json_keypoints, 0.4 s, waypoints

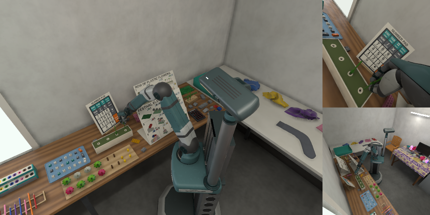R 524 -307 148, 0 0 -100, 82 -58 0, 4, tips 15 35 124, 24 55 126, 7 53 125. Base. Camera 151 690 1192, 6 -75 -66, -100 -6 -3
{"arm": {"points": [523.2, -307.2, 268.4, 513.8, -300.5, 148.3, 533.4, -314.3, 148.4], "thumb": [15.3, 35.2, 124.3], "index": [23.7, 55.2, 125.7], "middle": [6.5, 53.1, 125.3]}, "base": [0.0, 0.0, 0.000]}

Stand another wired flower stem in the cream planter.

{"arm": {"points": [524.6, -308.8, 246.2, 516.9, -303.2, 126.2, 533.3, -314.7, 126.2], "thumb": [15.4, 41.4, 122.5], "index": [22.4, 49.9, 124.0], "middle": [6.4, 50.4, 123.7]}, "base": [-0.1, 0.0, 0.000]}
